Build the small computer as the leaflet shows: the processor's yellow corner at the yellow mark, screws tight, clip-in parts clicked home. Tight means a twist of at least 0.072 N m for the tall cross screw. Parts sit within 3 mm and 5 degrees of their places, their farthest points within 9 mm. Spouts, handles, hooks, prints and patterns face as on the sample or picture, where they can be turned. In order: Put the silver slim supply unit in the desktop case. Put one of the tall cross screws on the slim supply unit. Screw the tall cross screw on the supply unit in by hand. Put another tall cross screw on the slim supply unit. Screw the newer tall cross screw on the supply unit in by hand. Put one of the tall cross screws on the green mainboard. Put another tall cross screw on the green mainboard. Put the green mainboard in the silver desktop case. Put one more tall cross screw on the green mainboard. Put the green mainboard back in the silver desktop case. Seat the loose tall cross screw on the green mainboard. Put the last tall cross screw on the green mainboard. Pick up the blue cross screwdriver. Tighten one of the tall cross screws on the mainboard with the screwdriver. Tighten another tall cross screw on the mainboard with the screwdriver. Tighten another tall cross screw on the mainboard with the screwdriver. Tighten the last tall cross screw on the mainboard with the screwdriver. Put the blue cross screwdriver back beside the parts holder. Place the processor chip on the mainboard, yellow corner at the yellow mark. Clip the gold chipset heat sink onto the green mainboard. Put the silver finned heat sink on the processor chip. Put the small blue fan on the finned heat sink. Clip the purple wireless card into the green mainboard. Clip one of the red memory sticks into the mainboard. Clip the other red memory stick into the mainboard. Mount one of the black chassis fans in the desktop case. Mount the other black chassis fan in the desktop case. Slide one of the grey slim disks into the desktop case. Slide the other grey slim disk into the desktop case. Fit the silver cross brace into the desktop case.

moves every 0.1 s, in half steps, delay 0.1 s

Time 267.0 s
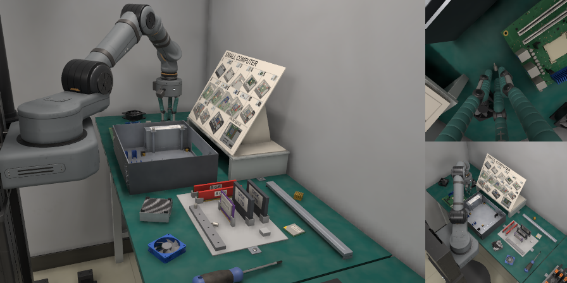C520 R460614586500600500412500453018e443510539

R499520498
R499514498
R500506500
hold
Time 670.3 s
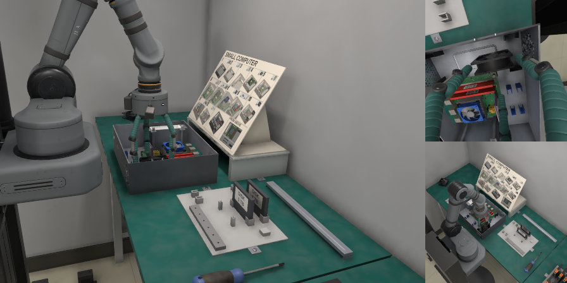C520 R459603487502600496439498420104e428481476

R512486471503502503500e495498478
R512486471503500503500
R512486476503500501500
R510490481
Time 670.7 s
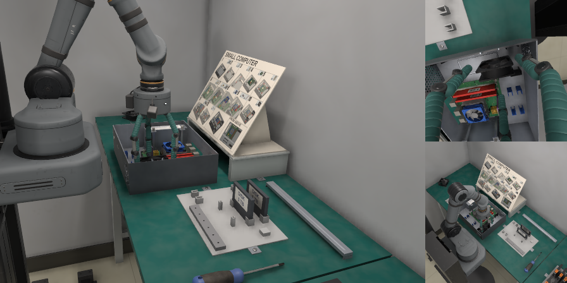C520 R462600481501600499439499421104e428480472

R504494490501500502500
hold
R500500500500500500500
R501502502499500498460
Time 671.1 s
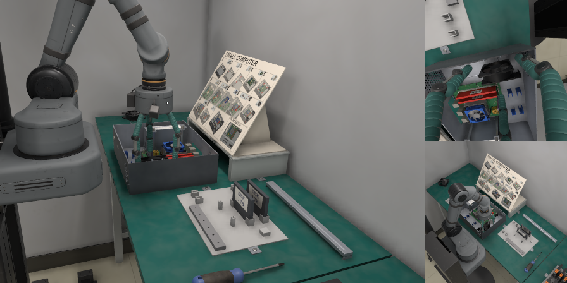C520 R463599479500600500439500421104e428479470

R500500500500500500460
R500500500500500500460
R500500500500500500460
R498500501500500500460
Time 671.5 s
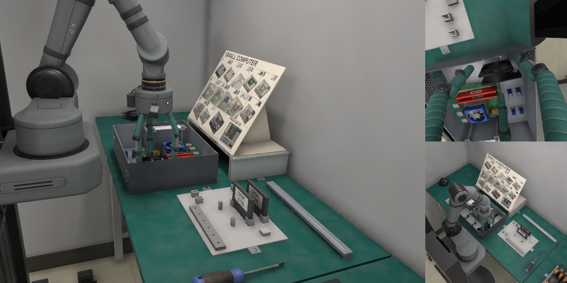C520 R463599479500600500439500421093e428479470

R498500501500500500460
R500500500500500500460
R500500500500500500462
hold
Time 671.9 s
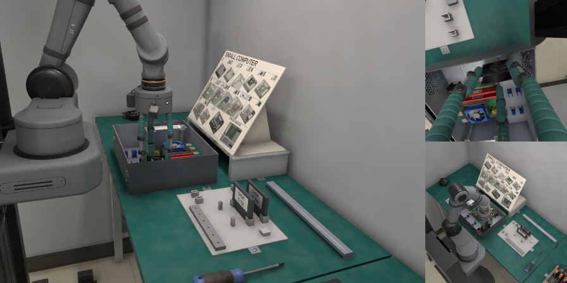C520 R463599479500600500439500421057e428479471

hold
hold
hold
hold
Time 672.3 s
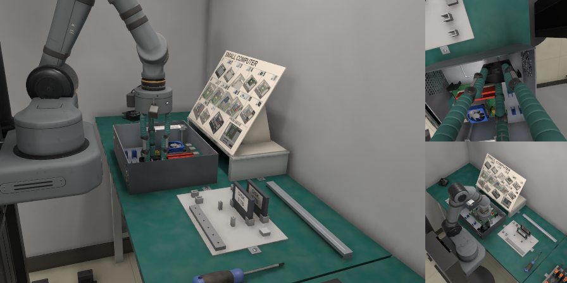C520 R463599479500600500439500421038e427479470

hold
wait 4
R502500499
R504500499
hold
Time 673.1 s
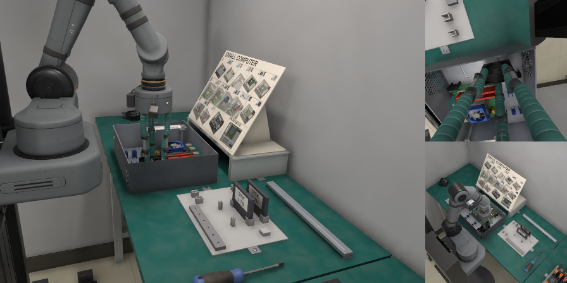C520 R463599479500600500439500421037e428479470

hold
hold
R500482500
R500460500
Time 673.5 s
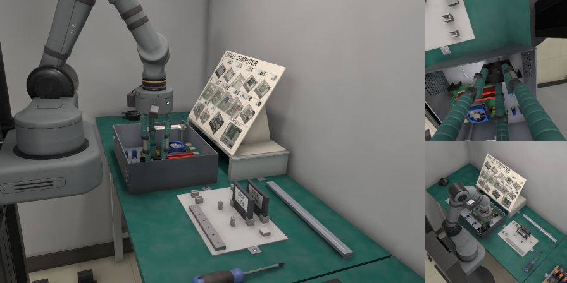C520 R463599479500600500439500421037e428479470

R498444501
R498440501500502500500
R502446506500508500500
R506456510500514500500
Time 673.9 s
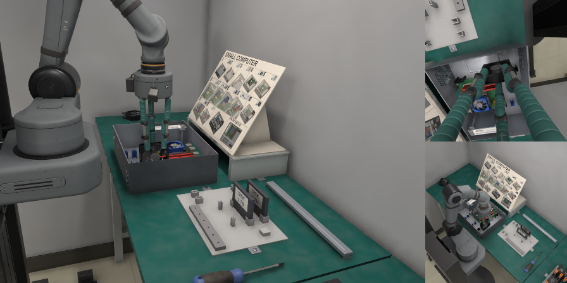C520 R463587479501600500438500422037e419477469

R512470525501528502500
R519482537501544502500
R527490552500560500500
R534494557502572499500
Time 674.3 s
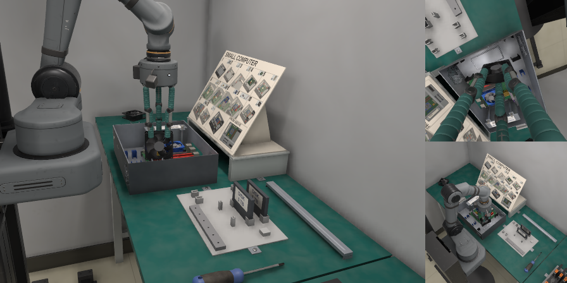C520 R466581485500600499420500440037e418476470

R542496556504576499500
R551496546504576499500
R556494527504572499500
R561496506504568499500
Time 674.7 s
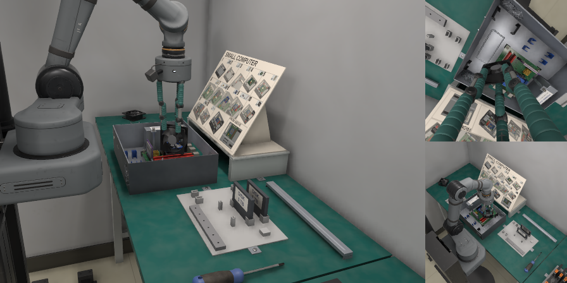C520 R476580496501600499400501491037e427478475

R565500489504570499500e540520503
R565506480503572497500e544522502
R554518478501564497500
R545528484501550497500
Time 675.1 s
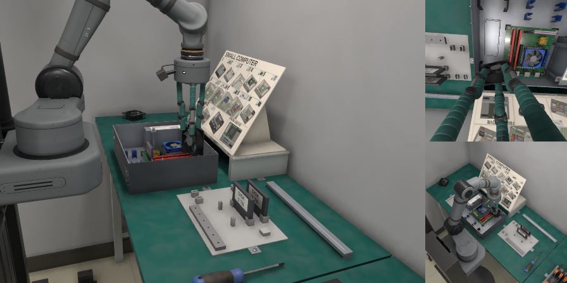C520 R489581494502600500409501542037e437482476

R530538490502534499500
R515538494501520497500
R503524497
hold
